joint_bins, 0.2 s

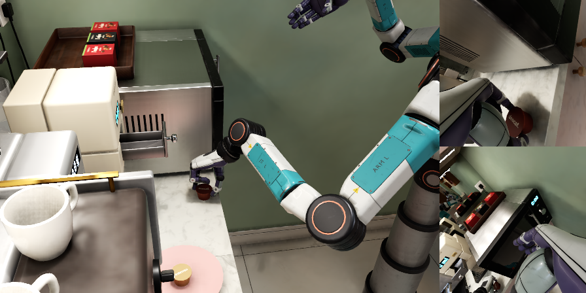R joints 54 40 -22 129 -106 81 -71, 449 -48 429, -2 94 -35, 93 -11 -36, 93, tips 15 -10 122, 21 103 119, 4 105 123, -13 105 119, -28 101 98. L joints 17 44 -23 105 15 -77 33, 512 356 29, -5 26 -97, -99 -17 0, 23, tips 15 -19 122, 15 -77 123, 6 -37 87, -9 -31 78, -18 -32 71. Torso joints 532. Camera -17 1026 749, 48 -67 -56, -81 -59 1

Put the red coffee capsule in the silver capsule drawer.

128 128 128 128 128 128 128 255 128 128 128 128 128 128 128 128 128 128 128 128 128 128 128 128 128 128 128 128 128 128 58 129 135 128 129 127 128 128 128 128 128 128 128 128 128 128 128
